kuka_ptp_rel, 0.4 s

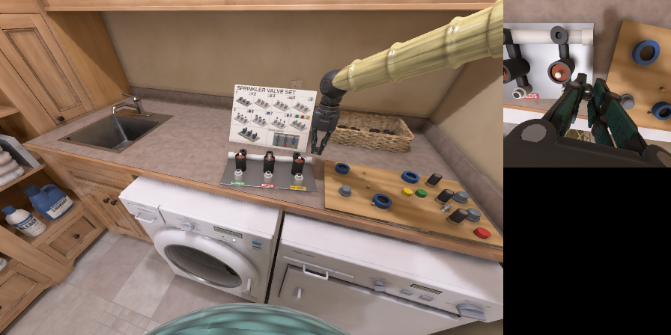R joints 141 26 31 100 -44 -62 55, 751 -190 157, -1 0 -100, -30 -95 0, 14. Torso joints 660. Base. Camera 135 7 558, 76 7 -65, 10 -100 0

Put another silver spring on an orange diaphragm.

PTP_REL {A1 -3.87, A2 -2.43, A3 4.59, A4 -1.92, A5 -1.75, A6 -0.30, A7 -9.95}
GRIP(0.0)
SET_torso({t1 1.1})
